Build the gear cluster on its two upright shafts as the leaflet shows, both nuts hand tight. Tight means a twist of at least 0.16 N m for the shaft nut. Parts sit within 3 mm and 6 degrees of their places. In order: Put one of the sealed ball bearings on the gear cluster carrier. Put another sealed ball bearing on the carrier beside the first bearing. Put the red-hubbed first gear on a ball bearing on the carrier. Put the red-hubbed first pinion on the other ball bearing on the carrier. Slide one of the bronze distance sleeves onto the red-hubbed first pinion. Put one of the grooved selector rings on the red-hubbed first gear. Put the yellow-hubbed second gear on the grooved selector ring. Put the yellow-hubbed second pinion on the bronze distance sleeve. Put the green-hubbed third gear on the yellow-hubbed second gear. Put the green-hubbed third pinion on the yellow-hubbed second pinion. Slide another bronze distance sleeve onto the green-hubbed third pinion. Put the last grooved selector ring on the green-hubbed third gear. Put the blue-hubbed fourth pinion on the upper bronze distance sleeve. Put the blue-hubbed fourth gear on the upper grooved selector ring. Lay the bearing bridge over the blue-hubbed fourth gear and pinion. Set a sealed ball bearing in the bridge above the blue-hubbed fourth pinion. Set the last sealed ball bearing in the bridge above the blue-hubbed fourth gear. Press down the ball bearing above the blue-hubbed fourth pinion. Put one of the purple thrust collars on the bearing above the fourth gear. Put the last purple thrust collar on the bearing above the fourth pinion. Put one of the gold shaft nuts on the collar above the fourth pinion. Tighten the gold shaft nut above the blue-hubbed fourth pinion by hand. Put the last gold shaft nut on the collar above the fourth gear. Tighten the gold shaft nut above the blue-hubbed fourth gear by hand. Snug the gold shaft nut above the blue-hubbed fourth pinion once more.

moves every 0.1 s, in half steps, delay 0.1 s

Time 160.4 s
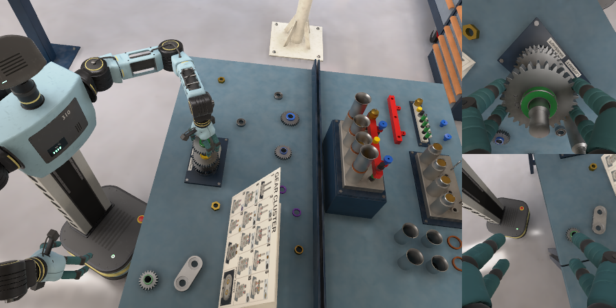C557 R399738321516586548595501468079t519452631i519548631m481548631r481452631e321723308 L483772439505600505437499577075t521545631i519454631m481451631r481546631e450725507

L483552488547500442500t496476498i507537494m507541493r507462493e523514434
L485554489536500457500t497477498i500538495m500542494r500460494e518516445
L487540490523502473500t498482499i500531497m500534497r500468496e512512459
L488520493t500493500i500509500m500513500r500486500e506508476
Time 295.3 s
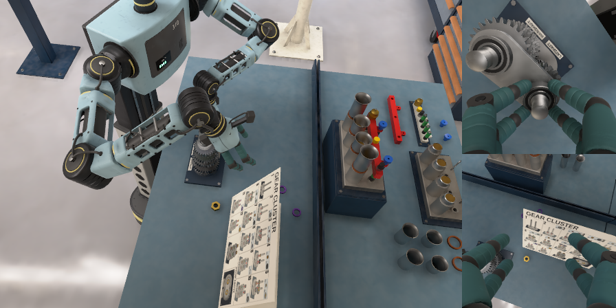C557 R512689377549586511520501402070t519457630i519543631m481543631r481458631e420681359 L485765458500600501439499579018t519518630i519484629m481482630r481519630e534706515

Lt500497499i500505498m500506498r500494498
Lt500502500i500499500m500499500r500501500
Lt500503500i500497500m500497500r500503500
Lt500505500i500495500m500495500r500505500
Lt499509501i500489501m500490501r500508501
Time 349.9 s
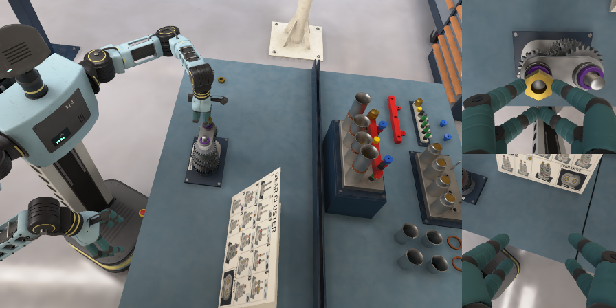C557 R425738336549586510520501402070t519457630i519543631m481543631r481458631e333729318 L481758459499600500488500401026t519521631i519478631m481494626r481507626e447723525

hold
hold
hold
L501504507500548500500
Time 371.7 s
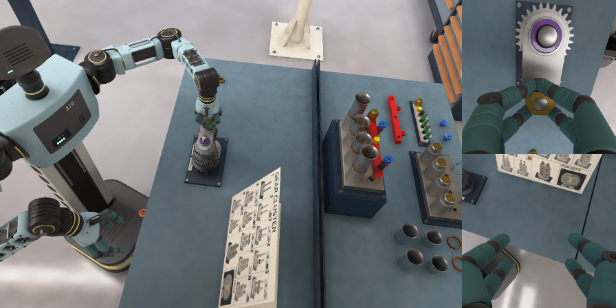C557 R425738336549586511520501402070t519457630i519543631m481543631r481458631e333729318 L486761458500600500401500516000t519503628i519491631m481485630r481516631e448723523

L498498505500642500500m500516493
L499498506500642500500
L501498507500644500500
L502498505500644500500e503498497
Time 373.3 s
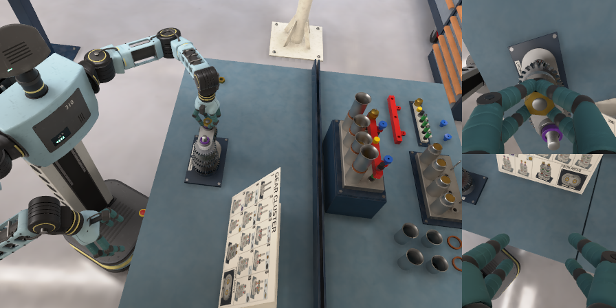C557 R425738337549586510520500402070t519457630i519543631m481543631r481458631e334729318 L485761459500600500587500450000t519502628i519490631m481484631r481515631e448724523

L500496496500570500500t499506501i500504497m500506497r500493497
L497496497499530497500t500517503i500491500m500496500r500504500
L497496497t500518502i500486500m500493500r500508500
Lt500518501i500486500m500493500r500509500
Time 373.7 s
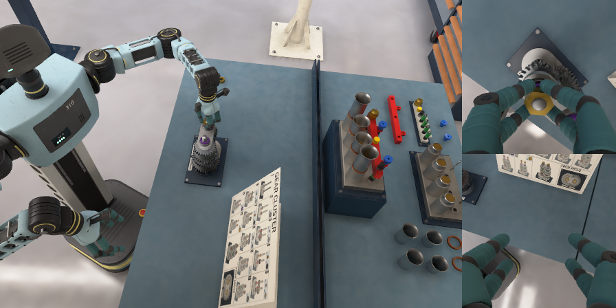C557 R426738336549586510520500402070t519457630i519543631m481543631r481458631e333729318 L486761459500600500559500419010t519512630i519486631m481482631r481517631e448724523

Lt499511500i500491500r500506500
Lt500504500i500497500r500502500
Lt500499500
L497500501500474500500
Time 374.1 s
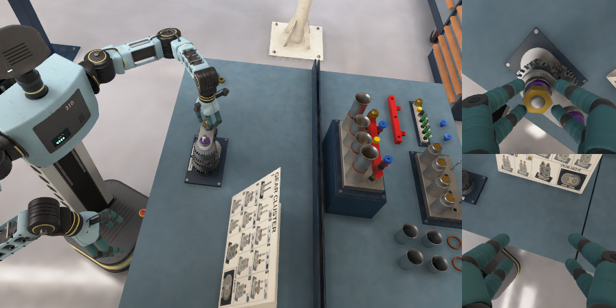C557 R425738336549586510520501402070t519457630i519543631m481543631r481458631e333729318 L486761458500600500558499419034t519525631i519476631m481476631r481524631e448724523

L497500501500426500500m500501500
L497498501500386500500
L497498501500364500500e503496499
L497498501500358500500
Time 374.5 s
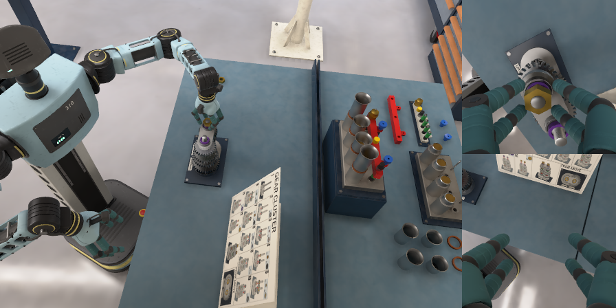C557 R425738336549586510520501402070t519457630i519543631m481543631r481458631e333729318 L486761458501600500589499454032t519524631i519476631m481477631r481524631e448724523

L497500501500358500500
L498498499500358500500
L500498500500358500500
L499500502499356502500e503498499
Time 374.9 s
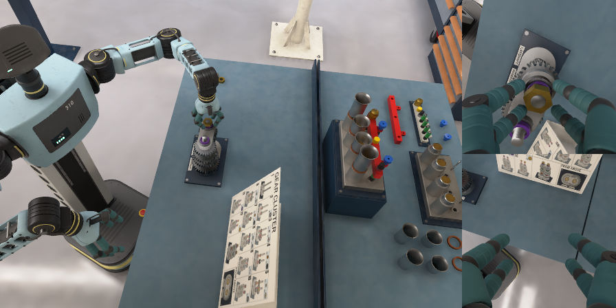C557 R425738336549586510520501402070t519457630i519543631m481543631r481458631e333729318 L485761458501600500592499538032t519524631i519476631m481477631r481524631e448724523

L497500501500356500500
L497498501500358500500
L497498501500358500500
L497498501498358499500
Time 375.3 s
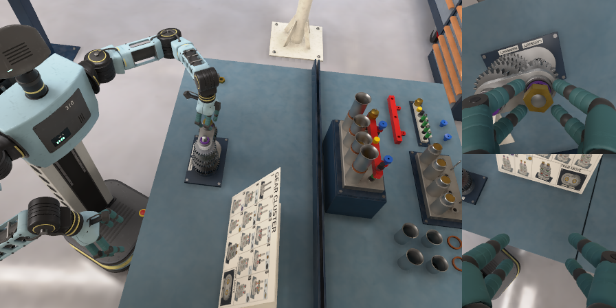C557 R425738336549586510520501402070t519457630i519543631m481543631r481458631e333729318 L486761458500600501529499596032t519524631i519476631m481477631r481524631e448723523

L497500501500358500500e502496501
Re506506501 L497500501500358500500
L497498501500356500500
L498498499498356499500e503500499
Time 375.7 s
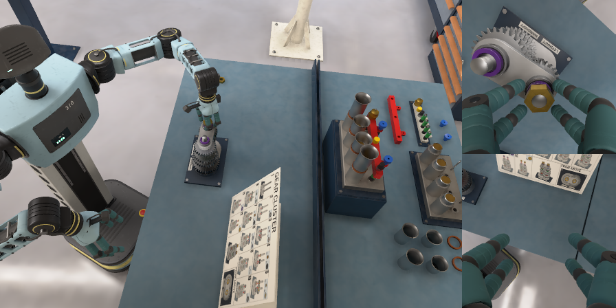C557 R425738336549586510520501402070t519457630i519543631m481543631r481458631e333729318 L485761458500600501445499584032t519524631i519476631m481477631r481524631e448723523

L500498500498358499500
L499500502500358500500
L497500503500358500500
L497498501500358500500e503496499
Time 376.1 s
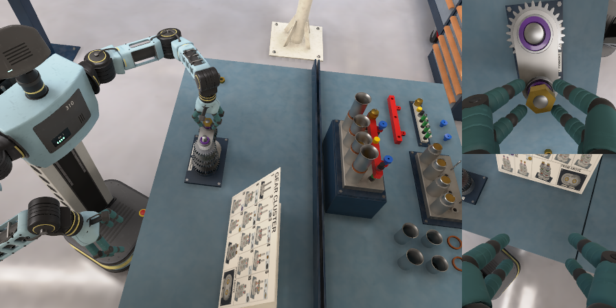C557 R425738336549586510520501402070t519457630i519543631m481543631r481458631e333729318 L486761458499600500401499511032t519524631i519476631m481477631r481524631e448723523

L497498501500358500500
L497498501500356500500
L497500501500356500500
L497498501501384498500t500496500i500504500m500504500r500495500
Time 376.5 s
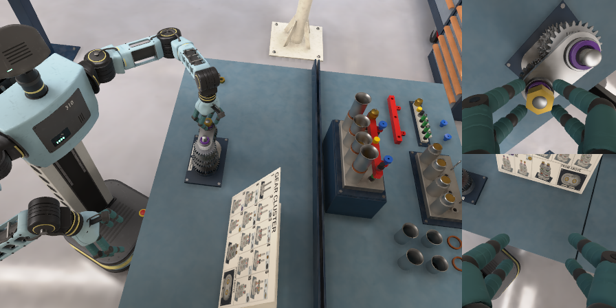C557 R425738336549586510520501402070t519457630i519543631m481543631r481458631e333729318 L486761458499600500428499430032t519524631i519476631m481477631r481524631e448723523

L497498501501434498500
Li500504500r500495500
Lt500496500i500504500m500504500r500495500
Li500504500r500495500
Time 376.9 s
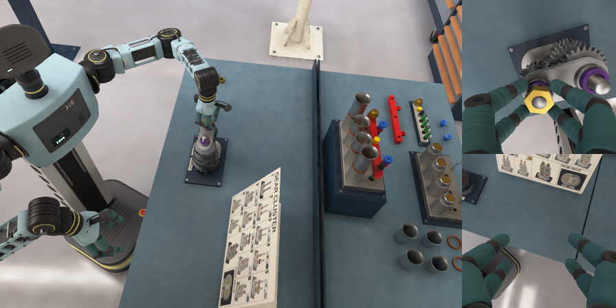C557 R425738336549586510520501402070t519457630i519543631m481543631r481458631e333729318 L486761458500600500461500408024t519520630i519480631m481480631r481519631e448723523

Lt500496500i500504500m500504500r500495500
Lt500496500i500504500m500504500r500495500
Li500504500m500499500r500501500
L499500502500526500500t500502500i500504500
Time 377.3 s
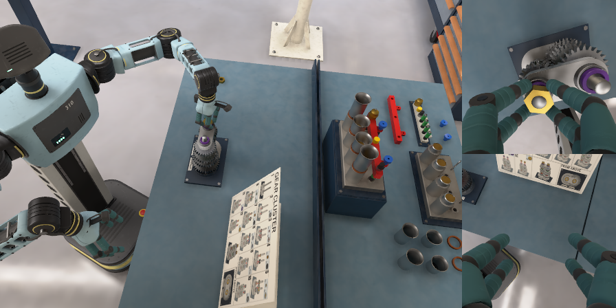C557 R425738336549586510520501402070t519457630i519543631m481543631r481458631e333729318 L485761458500600500461500408015t519516631i519484631m481483631r481515631e448723523

L499500502500572500500i500504500e503496499
L497500501500614500500t500498499i500502499m500504499r500495498
L497498501500634500500t500492498i500510496m500511497r500486496
L497498501500640500500t500487496i500517492m500518493r500479492
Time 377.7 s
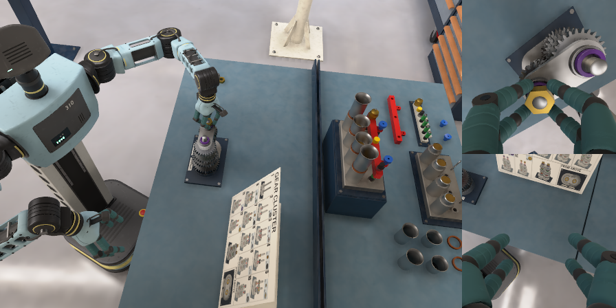C557 R425738336549586510520501402070t519457630i519543631m481543631r481458631e333729318 L486761458500600500424500435014t519516630i519486631m481483630r481517631e448723523

L499498502500642500500t500488496i500519492m500517493r500478491
L498498504500642500500t500490496r500478490e503498499
L500498504500642500500i500511495m500516493r500477490
L500498504500642500500i500509495r500478490
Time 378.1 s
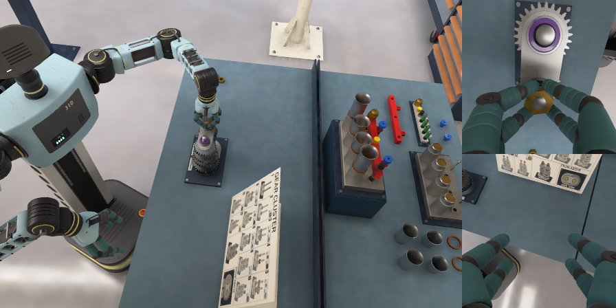C557 R425738336549586511520501402070t519457630i519543631m481543631r481458631e333729318 L485761458500600500401500516002t519511629i519492629m481486630r481516631e448724523

L501496503500642500500
L503496503500642500500t499493497
L503496503500642500500e503496499
L502496501500642500500
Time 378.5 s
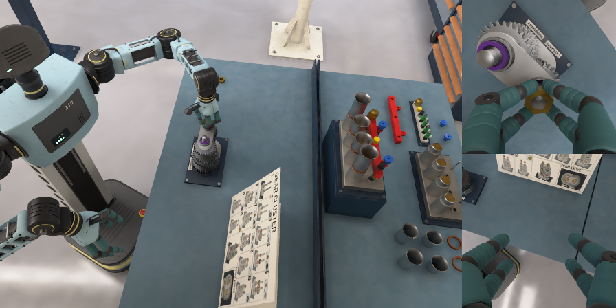C557 R425738336549586511520501402070t519457630i519543631m481543631r481458631e333729318 L485761458500600501449499586003t519510629i519491629m481487630r481516631e448724523

L502496501500642500500
L501496503500624500500i500513495m500512494r500483492
L501496503500592500500
L501496503500564500500
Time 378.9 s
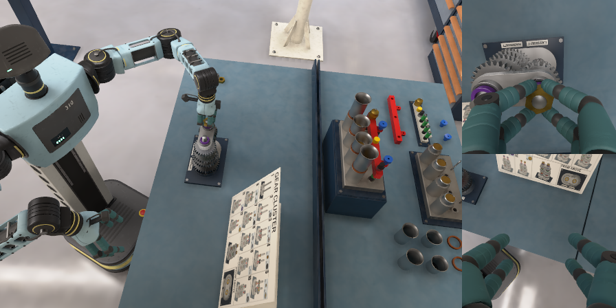C557 R425738336549586511520501402070t519457630i519543631m481543631r481458631e333729318 L485761458500600500528500596004t520510629i519490629m481489629r481511630e448724523

L500496500498550499500
L500496500498546499500
L500496500499544497500
L500496500501544498500e502494501
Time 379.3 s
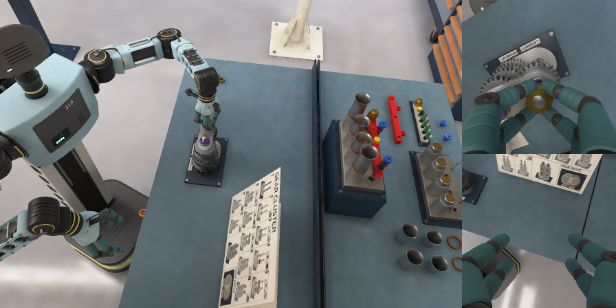C557 R425738336549586510520501402070t519457630i519543631m481543631r481458631e333729318 L485761458500600500557500582004t520510629i519490630m481489629r481511630e448724523

L500496500501544498500
L502496501500544500500
L502496501500544500500
L500496500498544499500
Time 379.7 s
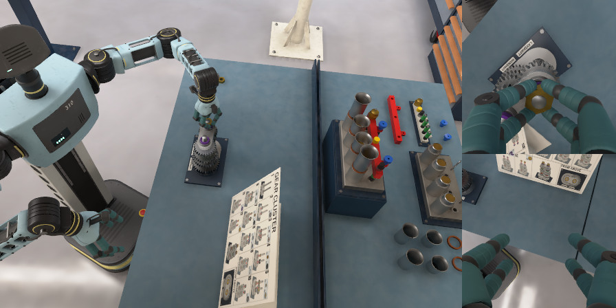C557 R425738336549586510520501402070t519457630i519543631m481543631r481458631e333729318 L485761458500600500577500564004t520510629i519490630m481489629r481511630e448723523

L500496500498544499500
L500496500498546499500
L500496500501546498500
L500496500501544498500i501513494m501513494r501485493
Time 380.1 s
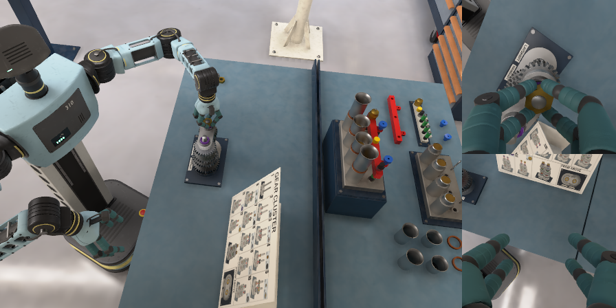C557 R425738336549586510520501402070t519457630i519543631m481543631r481458631e333729318 L485761458500600500592500540004t520510629i519490630m481489629r481511630e448724523

L500496500499544497500
L500496500498544499500
L500496500498546499500
L500496500500544500500
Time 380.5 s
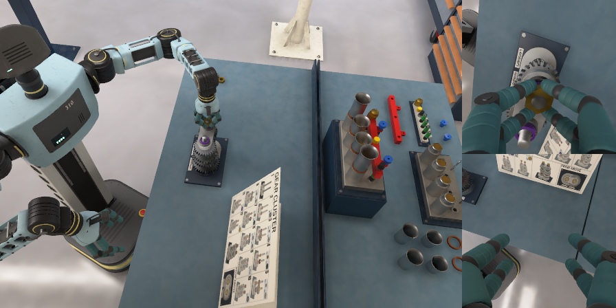C557 R425738336549586510520501402070t519457630i519543631m481543631r481458631e333729318 L485761458500600500599500513004t520510629i519490630m481489629r481511630e448724523

L500496500500544500500
L500496500500544500500
L500496500498546499500
Re503500499 L500496500498546499500e500494500
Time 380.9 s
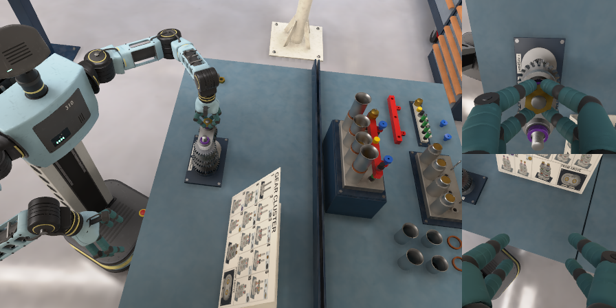C557 R425738336549586510520501402070t519457630i519543631m481543631r481458631e333729318 L485761458500600500599500485003t520509629i519490630m481489629r481511630e448724523

L500496500498546499500
L500496500498538499500
L500496500500530500500i501514494m501512494r501485493
L499496502500522500500i501514494m501512494r501486493
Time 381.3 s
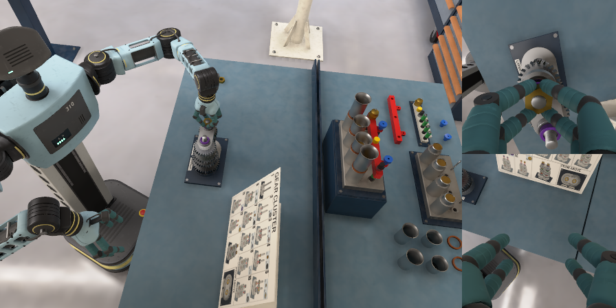C557 R425738336549586510520501402070t519457630i519543631m481543631r481458631e333729318 L485761458500600500592500461003t520508628i519489630m481490629r481510630e448724523

L497500501500494500500i501514493m501512494r501486493
Li501515493m501511494r501486493
Li501514493m501511494r501486493
L499498502i501513494m501511494r501487494
